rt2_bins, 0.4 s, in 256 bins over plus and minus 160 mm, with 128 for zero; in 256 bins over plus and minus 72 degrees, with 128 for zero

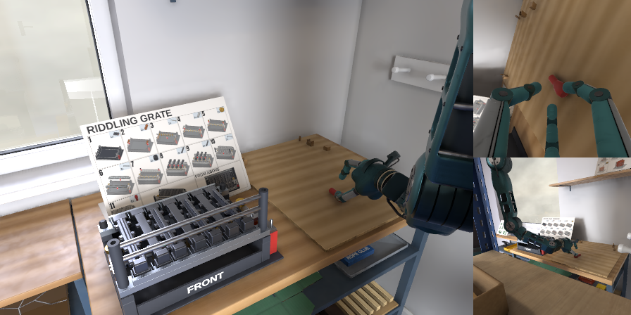R 483 -107 69, 75 11 -66, -65 -9 -76, 42, tips 0 -29 153, 25 15 153, -25 15 153. Base. Camera -205 324 562, 87 -15 -46, -18 -98 -1

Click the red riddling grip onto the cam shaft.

0 135 128 110 127 129 129 183 128 128 128 128 128 128 128 128 128 128 128 128
